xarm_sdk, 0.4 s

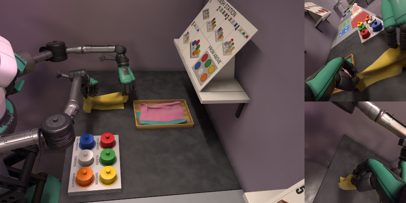R 398 281 881, 0 0 -100, 25 97 0, 0, tips 17 43 123, 22 58 126, 4 57 125, -13 52 122, -28 53 109. L 585 318 876, 2 -1 -100, -27 96 -1, 0, tips 16 -42 122, 22 -57 126, 5 -57 124, -13 -51 122, -28 -53 109. Base. Camera 545 -733 1694, 14 76 -64, 99 -11 10
right.set_servo_cartesian([397.9, 280.7, 880.9, 180.0, -0.1, 165.6])
right.set_gripper_position(0)
right.move_thumb(16.8, 42.9, 122.5)
right.move_index(21.6, 57.8, 125.6)
right.move_middle(3.7, 56.7, 125.4)
right.move_ring(-12.5, 51.8, 122.0)
right.move_little(-28.0, 53.1, 109.4)
left.set_servo_cartesian([585.1, 317.7, 875.6, -179.2, 0.9, -164.5])
left.set_gripper_position(0)
left.move_thumb(16.3, -42.3, 121.9)
left.move_index(21.5, -56.5, 125.5)
left.move_middle(4.6, -57.2, 124.3)
left.move_ring(-12.6, -51.2, 121.9)
left.move_little(-27.7, -52.9, 109.2)
base.move(0.0, 0.0, 0.0)

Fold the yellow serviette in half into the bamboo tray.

right.set_servo_cartesian([397.5, 287.2, 880.7, 179.6, -0.4, 166.1])
right.set_gripper_position(3)
right.move_thumb(17.6, 58.0, 116.3)
right.move_index(20.4, 44.9, 120.6)
right.move_middle(4.6, 51.1, 123.1)
right.move_ring(-12.4, 51.0, 121.7)
left.set_servo_cartesian([585.5, 319.7, 871.2, -179.3, 0.8, -164.5])
left.move_thumb(17.2, -56.3, 115.9)
left.move_index(20.3, -43.8, 120.5)
left.move_middle(4.7, -52.9, 122.3)
left.move_ring(-12.6, -51.0, 121.8)
left.move_little(-27.6, -52.9, 109.2)
